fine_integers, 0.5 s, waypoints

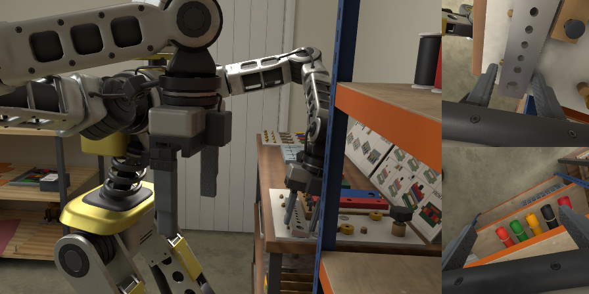R 291 -392 220, 0 0 -100, 0 100 0, 110. L 377 23 31, -19 -13 -97, 94 25 -22, 47. Base. Camera 464 -788 399, -31 92 -24, 94 33 2
29126,-39162,22041,6,31413,4,11000,37671,2307,3081,-18540,-24255,3436,4676,0,0,0

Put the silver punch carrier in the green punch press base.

29131,-39145,22052,4,31412,0,11000,36569,6532,2912,-18274,-23787,2650,4676,-11,0,-1
